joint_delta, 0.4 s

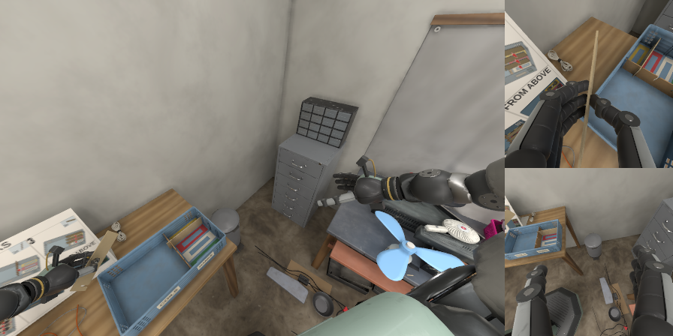R joints -4 146 -63 139 41 12 -173, 401 -394 406, 68 38 -63, 43 -90 -8, 126, tips 0 -75 145, 23 74 147, 0 74 147, -23 74 147. L joints -8 46 15 100 -57 -20 135, 554 426 179, 66 -26 -70, -42 -91 -6, 0, tips 0 8 144, 23 -7 147, 0 -7 146, -23 -7 147. Torso joints 879. Base. Camera 133 -28 816, 73 -26 -64, -33 -94 0

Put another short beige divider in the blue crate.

R501500499500501501500500 L638468333516448406506500t500478487i500516492m500513494r500514493 B500500500
